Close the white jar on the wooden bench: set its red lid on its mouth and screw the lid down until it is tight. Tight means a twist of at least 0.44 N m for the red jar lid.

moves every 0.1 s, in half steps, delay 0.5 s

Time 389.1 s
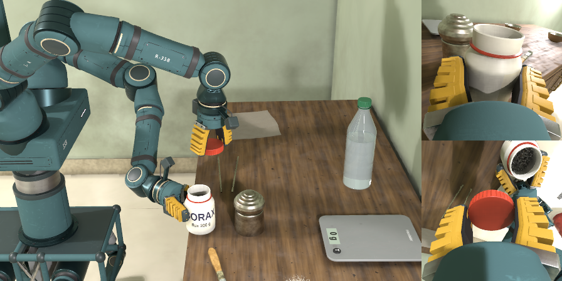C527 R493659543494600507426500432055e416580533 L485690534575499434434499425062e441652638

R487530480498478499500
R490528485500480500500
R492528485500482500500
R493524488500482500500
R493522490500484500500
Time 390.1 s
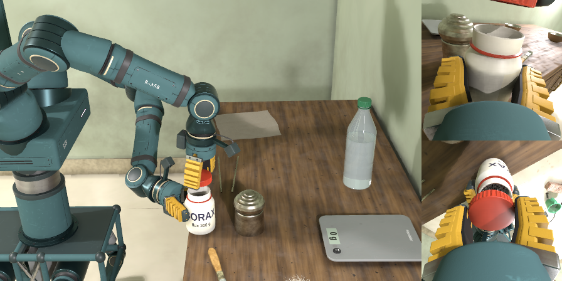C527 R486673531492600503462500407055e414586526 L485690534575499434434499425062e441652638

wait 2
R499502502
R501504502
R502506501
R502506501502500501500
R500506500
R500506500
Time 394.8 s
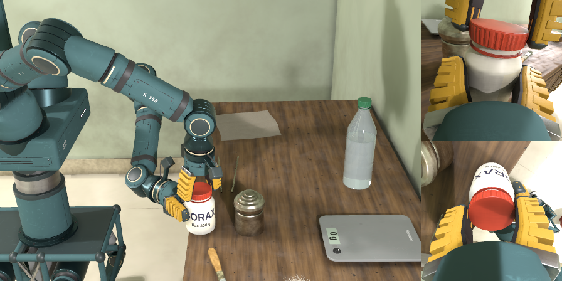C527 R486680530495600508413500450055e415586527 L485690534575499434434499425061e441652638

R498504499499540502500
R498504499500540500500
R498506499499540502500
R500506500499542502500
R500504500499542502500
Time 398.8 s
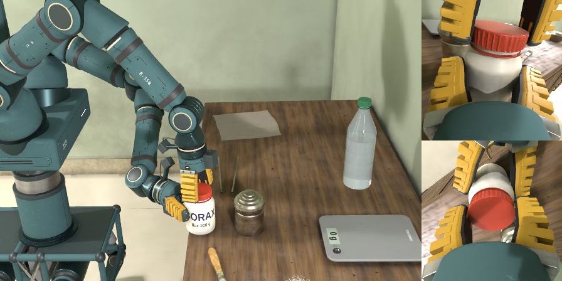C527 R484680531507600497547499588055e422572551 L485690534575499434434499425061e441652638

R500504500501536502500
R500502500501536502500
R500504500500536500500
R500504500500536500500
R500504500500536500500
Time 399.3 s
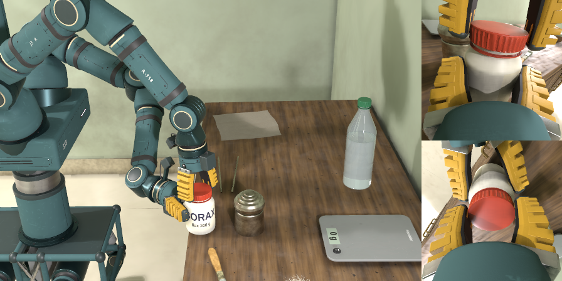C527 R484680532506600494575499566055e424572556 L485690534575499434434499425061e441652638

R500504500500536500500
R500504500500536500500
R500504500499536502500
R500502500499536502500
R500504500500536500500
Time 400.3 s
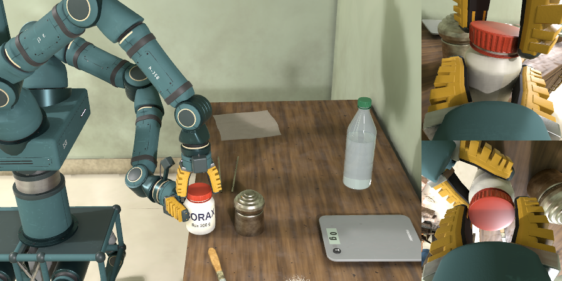C527 R485680532501600492599500511055e429574564 L485690534575499434434499425061e441652638

R500500500500498500500 L500500500500500500500
hold
L501500498500500500490
hold
hold
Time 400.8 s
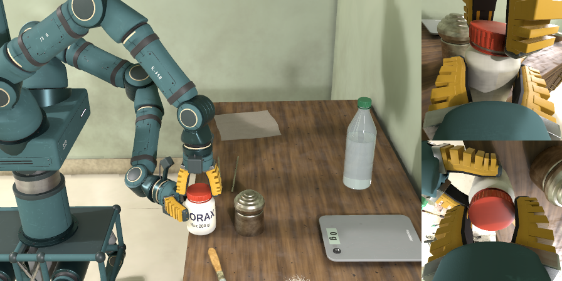C527 R485680532499600492598500482055e431575567 L485690534575499433433499425059e441652639

hold
R500502500500500500500
R500504500500504500500
hold
R499506502500506500500
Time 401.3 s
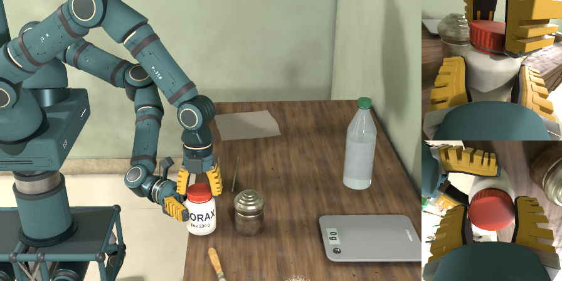C527 R485680532499600492599500485055e430575566 L485690534575499434434499425059e441652639

R499506502500506500500
R499504502500506500500
R500504500500506500500
hold
hold
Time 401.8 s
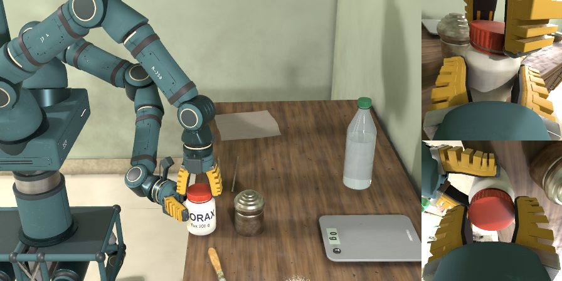C527 R485680532499600492599500483055e431575566 L485690534574499433433499426059e441652639

hold
R499506502
hold
hold
hold
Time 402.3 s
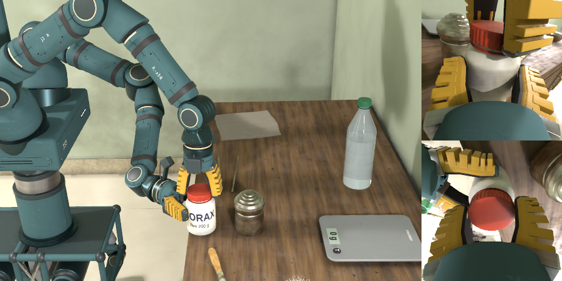C527 R485680532499600492598500480055e431576567 L485690534574499433433499426058e441652639

R499504502500504500500
hold
R499504502502506501500
R499504502502508501500
hold
R499506502500506500500
hold
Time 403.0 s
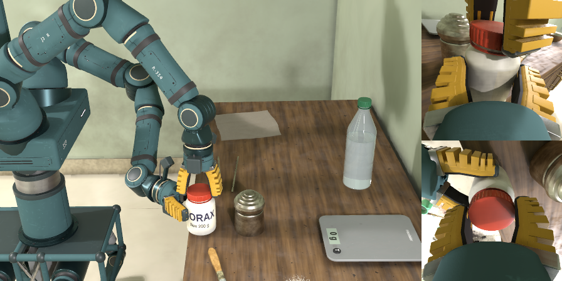C527 R485680532499600492598500480055e431576567 L485690534574499433433499426058e441652639

R499504502
hold
hold
hold
hold
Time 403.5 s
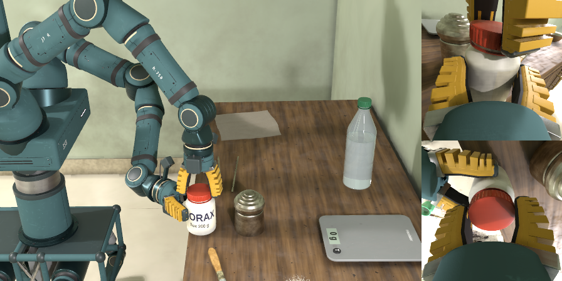C527 R485680532498600492597500477055e431576567 L485690534574499433433499426058e441652639

R499504502500506500500
hold
R499504502500506500500
R500506500500508500500
hold
R499504502500506500500
R499504502500506500500
hold
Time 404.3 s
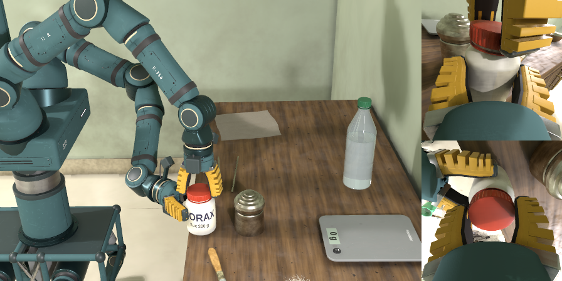C527 R485680532498600492597500475055e431576567 L485690534574499433433499426058e441652639

hold
hold
hold
hold
hold
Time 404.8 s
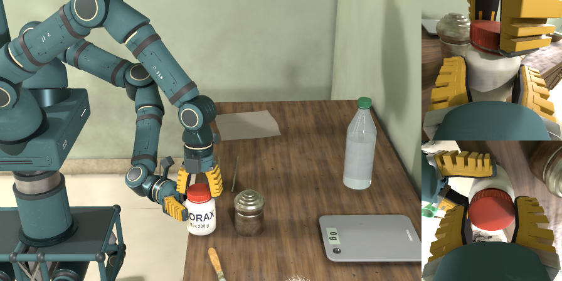C527 R485680532498600492596500472055e431576568 L485690534574499433433499426058e441652639

R499504502502506501500
hold
R499504502500506500500
R499506502500506500500
hold
R499504502
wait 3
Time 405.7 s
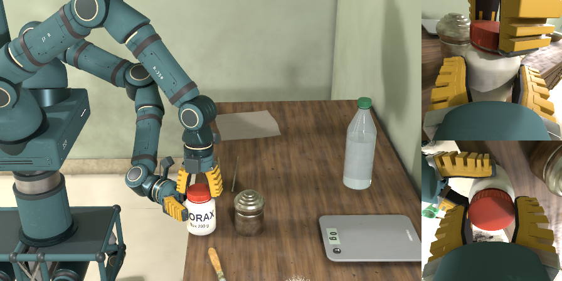C527 R486680532498600492596500471055e431576568 L485690534574499433433499426058e441652639

hold
R499504502500506500500
hold
R499504502500508500500
hold
R500506500502508501500
hold
R499504502500508500500
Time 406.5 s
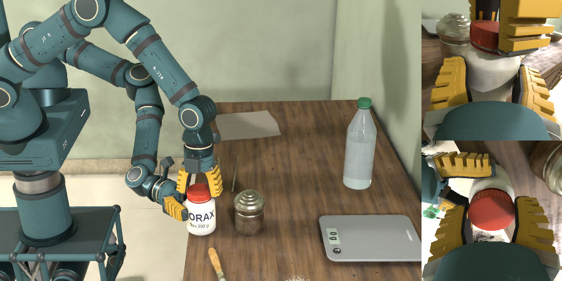C527 R486680532498600492595500469055e431576568 L485690534574499433432499426058e441652639

L502500499
R499504502500508500500
hold
hold
hold
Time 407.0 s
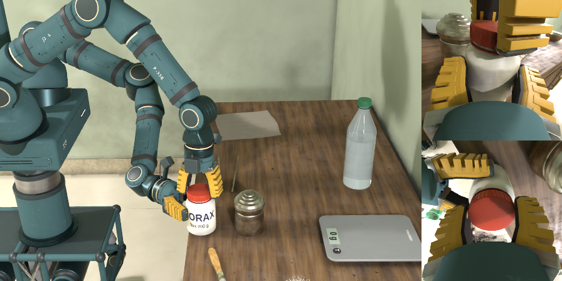C527 R486680532497600493594500466055e432576568 L485690534574499432432499426058e441652639

R499506502
hold
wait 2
R499510502
R499512502
hold
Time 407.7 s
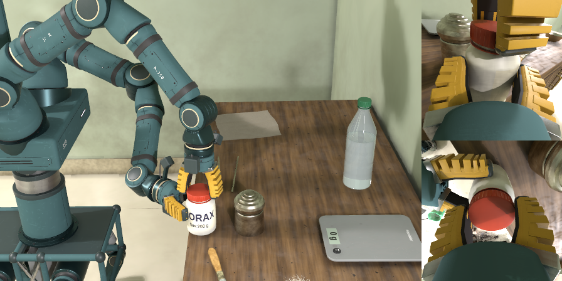C527 R486680532497600493593500464055e432577568 L485690534574499433433499426058e441652639

hold
R499514502
R498514501502506501500
R498514501502508501500
hold
R499514504500508500500
hold
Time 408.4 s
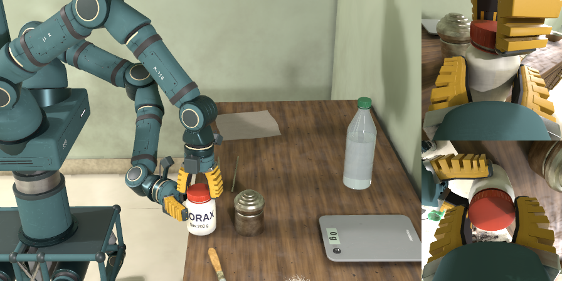C527 R486681532497600492593500464055e432577568 L485690534574499433433499426058e441652639

R499514502502508501500
R499514502502508501500
R499514504502508501500
R497514503502508501500
R497514503502508501500
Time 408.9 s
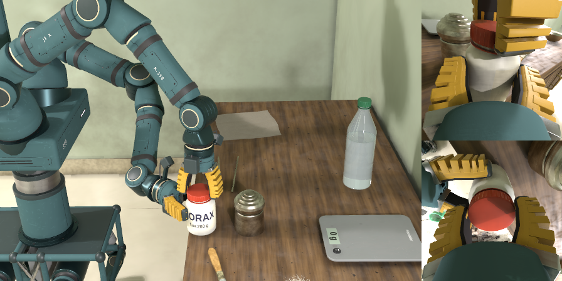C527 R486681532497600492592499462056e432577569 L485690534574499433433499426058e441652639

R497514503502508501500
hold
hold
R499516504
hold
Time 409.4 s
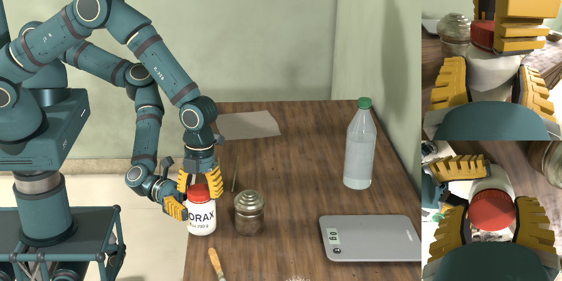C527 R486681532497600493591500459056e432577569 L485690534574499433432499426058e441652639

hold
R497516503500506500500
R497514503500508500500
R499514504501508502500
R499514504501508502500
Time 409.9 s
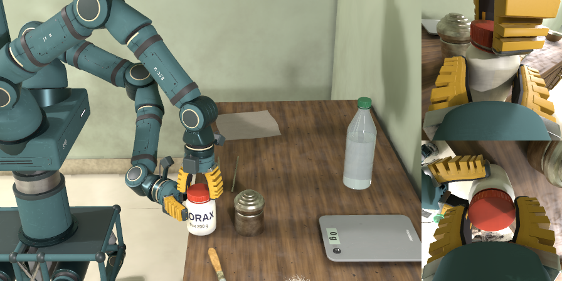C527 R486681532497600493591500458056e432577569 L485690534574499433433499426057e441652639

R497516503502510501500
R497514503502510501500
R497514503502510501500
hold
R499516504502510501500
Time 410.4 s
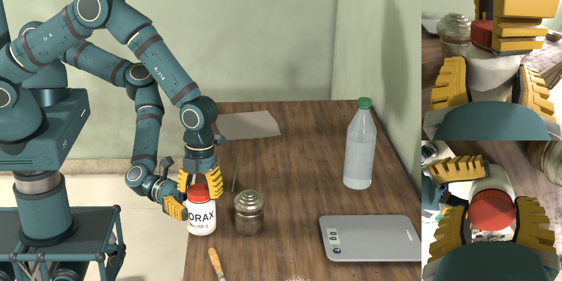C527 R486681532497600492590500456056e433577569 L485690534574499432432499426057e441652639

hold
R497514503502508501500
R497514503502508501500
hold
hold
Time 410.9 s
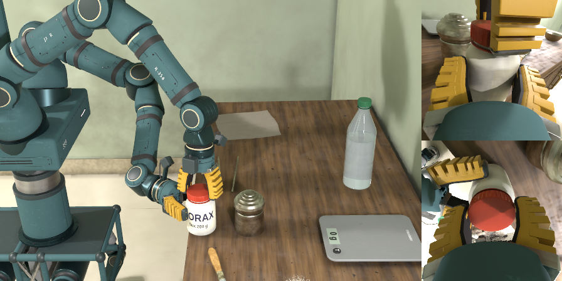C527 R486681532497600493588500452056e433578570 L485690534574499432432499426057e441652640

hold
hold
L501502498500500500500
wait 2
L502502499
L501502498500500500500
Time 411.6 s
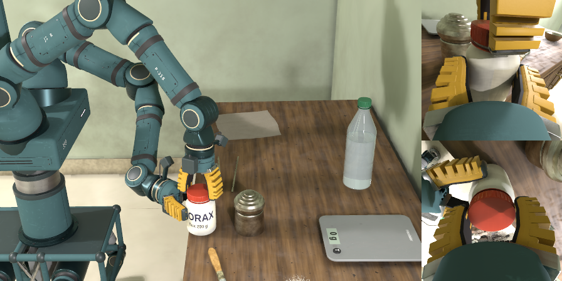C527 R486681532497600493587500451056e433578570 L484690534574499432432499426057e441652640

hold
hold
hold
L501502498500498500509
hold
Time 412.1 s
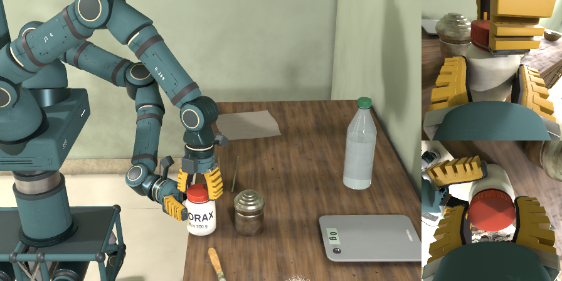C527 R486681532497600493587499450056e433578570 L484690534573499431431499427057e442651640

L501502498500498500514
L501502498500498500506
hold
L502500501
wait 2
L500502500500500500509
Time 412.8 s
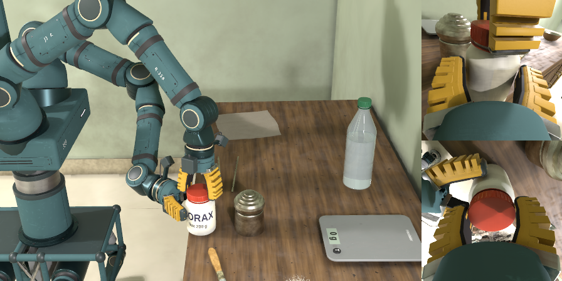C527 R486681532496600493586500449056e433578570 L484690534573499431431499427068e441652640

hold
hold
hold
L502502499500500500509
hold
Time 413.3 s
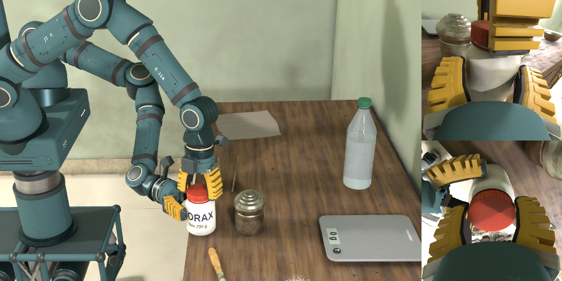C527 R486681532496600493586500449056e433578570 L484690534573499432432499427061e442652640

R499512504 L501500498500500500504
R499510504 L500500500500498500500
R499508504501500502505 L498500501502494501500
L492500506
R499506502500500500515 L483500514499498502500
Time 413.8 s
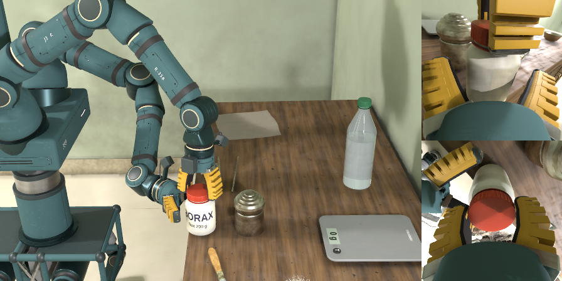C527 R486681532496600493586500449056e433578570 L484690534573499432432499427081e441652640

R499506502500500500505 L477500520
R499504502500500500510 L473500521
R500500500 L468500524
R500500500500500500508 L465502527
L466502530
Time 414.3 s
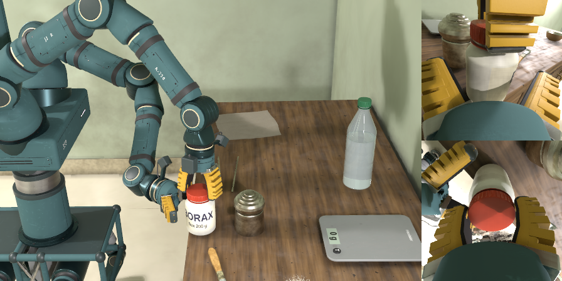C527 R486681532496600493586500449060e433578570 L482690536575500434434499425085e442652641

R501498498500500500503 L469502528
R501494498 L472500525
R500492500 L477500522
R500486500 L482502518
R500480500 L488502511
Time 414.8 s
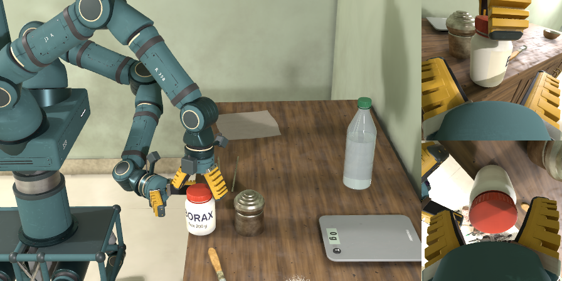C527 R486682532496600493586500449079e433578570 L474690542575500434434499425085e444652647

R500472500 L492500506
R499466502
R500460500 L499500502
R501454498
R499452498
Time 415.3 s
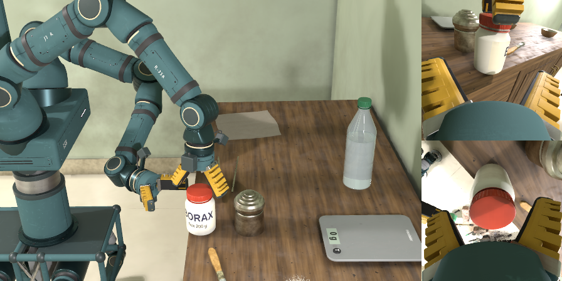C527 R486678532496600493586500449082e432576570 L468691548575500434434499425085e445652651

R498452499
R500458500
R501462498
R500470500
R499478502
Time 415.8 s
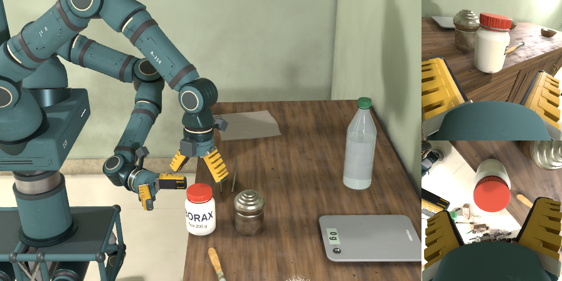C527 R486666532496600493586500449082e428570571 L468690548575500434434499425085e446652652

R500486500
R502494499
hold
hold
hold
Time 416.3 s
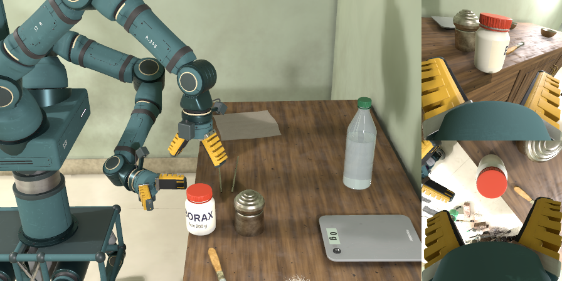C527 R485658532496600493586500449082e424566572 L468690548575500434434499425085e446652652

hold
hold
hold
hold
hold
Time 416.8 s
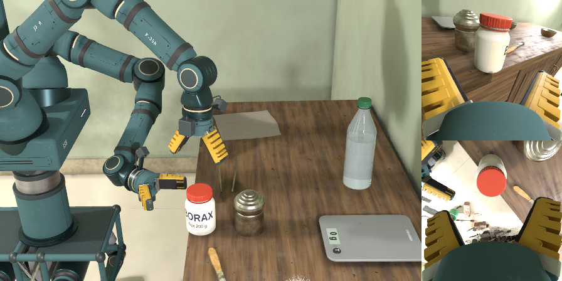C527 R486657532496600493586500449082e424566572 L468690548575500434434499425085e446652652

hold
hold
hold
hold
hold
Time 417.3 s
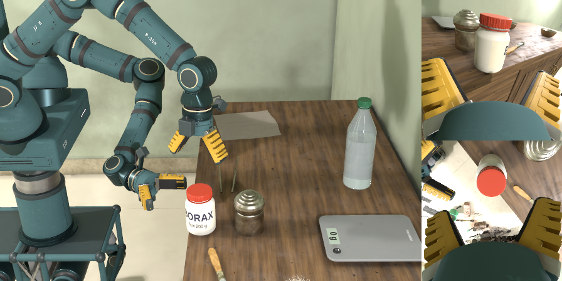C527 R486657532496600493586500449082e424566572 L468690548575500434434499425085e446652652

done
